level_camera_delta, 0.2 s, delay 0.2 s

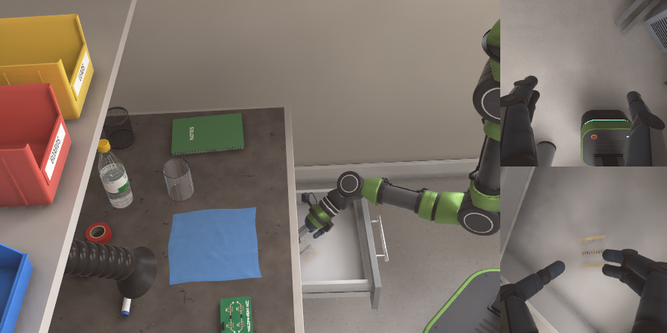R 57 1424 1073, -37 93 6, 74 26 63, 49, tips 0 -34 130, 12 32 131, -12 32 131. L 332 1336 201, -7 100 -6, -64 0 77, 126, tips 0 75 145, 12 -74 147, -12 -74 147. Camera 1976, -5 72 70, 100 7 0

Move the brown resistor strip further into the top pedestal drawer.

R503500503502497496501t500500500i500500500m500500500 L500500500
